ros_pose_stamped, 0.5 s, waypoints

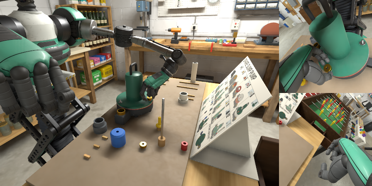R 535 -360 1124, 0 1 -100, 100 7 0, 14, tips 18 26 107, 17 68 108, 7 43 74, -10 41 66, -22 39 60. L 513 138 911, -17 5 -98, 67 73 -8, 26, tips 17 -25 124, 24 -67 125, 6 -66 125, -9 -39 62, -22 -40 55. Base. Camera 753 -484 1254, -38 82 -43, 91 41 -3
right_pose: {position: {x: 0.5354, y: -0.3598, z: 1.1241}, orientation: {x: -0.681, y: -0.732, z: -0.002, w: 0.003}}
right_gripper: {position: 0.0140}
right_thumb: {thumb_x: 0.0176, thumb_y: 0.0264, thumb_z: 0.1066}
right_index: {index_x: 0.0175, index_y: 0.0677, index_z: 0.1079}
right_middle: {middle_x: 0.0065, middle_y: 0.0433, middle_z: 0.0745}
right_ring: {ring_x: -0.0100, ring_y: 0.0406, ring_z: 0.0660}
right_little: {little_x: -0.0217, little_y: 0.0387, little_z: 0.0597}
left_pose: {position: {x: 0.5126, y: 0.1382, z: 0.9110}, orientation: {x: -0.364, y: -0.927, z: 0.009, w: 0.086}}
left_gripper: {position: 0.0264}
left_thumb: {thumb_x: 0.0171, thumb_y: -0.0251, thumb_z: 0.1243}
left_index: {index_x: 0.0240, index_y: -0.0667, index_z: 0.1253}
left_middle: {middle_x: 0.0055, middle_y: -0.0664, middle_z: 0.1246}
left_ring: {ring_x: -0.0094, ring_y: -0.0395, ring_z: 0.0617}
left_little: {little_x: -0.0216, little_y: -0.0396, little_z: 0.0554}
base: {forward: 0.0000, left: 0.0000, turn_left: 0.000}

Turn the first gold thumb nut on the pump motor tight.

right_pose: {position: {x: 0.5357, y: -0.3596, z: 1.1245}, orientation: {x: -0.684, y: -0.730, z: -0.002, w: 0.003}}
right_gripper: {position: 0.0143}
right_thumb: {thumb_x: 0.0176, thumb_y: 0.0255, thumb_z: 0.1076}
right_index: {index_x: 0.0176, index_y: 0.0675, index_z: 0.1079}
right_middle: {middle_x: 0.0065, middle_y: 0.0433, middle_z: 0.0737}
right_ring: {ring_x: -0.0100, ring_y: 0.0404, ring_z: 0.0655}
right_little: {little_x: -0.0215, little_y: 0.0386, little_z: 0.0597}
left_pose: {position: {x: 0.5127, y: 0.1383, z: 0.9114}, orientation: {x: -0.114, y: -0.990, z: 0.031, w: 0.080}}
left_gripper: {position: 0.0266}
left_thumb: {thumb_x: 0.0151, thumb_y: -0.0261, thumb_z: 0.1243}
left_index: {index_x: 0.0239, index_y: -0.0670, index_z: 0.1253}
left_middle: {middle_x: 0.0058, middle_y: -0.0673, middle_z: 0.1254}
left_ring: {ring_x: -0.0101, ring_y: -0.0404, ring_z: 0.0660}
left_little: {little_x: -0.0218, little_y: -0.0396, little_z: 0.0591}
base: {forward: 0.0001, left: -0.0001, turn_left: 0.000}
